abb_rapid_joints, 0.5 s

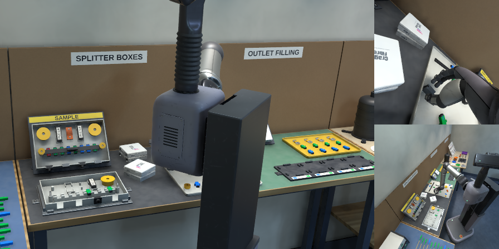R joints 142 63 -26 124 20 52 -26, 297 -423 33, 0 0 -100, 45 -89 0, 25, tips 12 21 104, 20 58 105, 5 58 105, -8 34 55. Torso joints 834. Base. Camera -486 1126 857, 40 -85 -36, -89 -44 6
MoveAbsJ [141.5,62.5,-26.1,124.3,20.3,52.5,-26.1], vmax, fine, tool0;
g_MoveTo 24.5;
Set_thumb [12.5,20.7,104.3];
Set_index [20.1,57.7,105.1];
Set_middle [5.5,58.0,105.1];
Set_ring [-8.4,33.6,55.4];
Set_torso [834.2];
Set_base [0.0,0.0,0.0];

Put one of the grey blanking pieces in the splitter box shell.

MoveAbsJ [139.0,64.7,-23.8,122.9,19.5,53.2,-26.7], vmax, fine, tool0;
g_MoveTo 8.3;
Set_thumb [12.6,28.4,104.3];
Set_index [20.2,48.3,105.2];
Set_middle [5.5,48.4,105.1];
Set_ring [-8.4,33.6,55.5];
Set_base [-0.1,-0.2,0.0];
